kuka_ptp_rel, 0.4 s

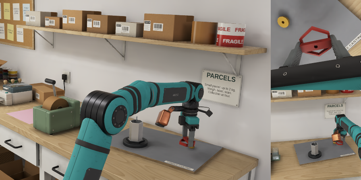R joints -2 20 76 0 84 -140, 861 31 938, 0 0 -100, -61 -79 0, 64. Camera -398 -683 1471, 76 62 -22, 64 -77 5

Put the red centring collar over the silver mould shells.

PTP_REL {A1 -5.33, A2 -1.16, A3 -3.24, A4 -0.19, A5 4.22, A6 12.20}
GRIP(54.4)
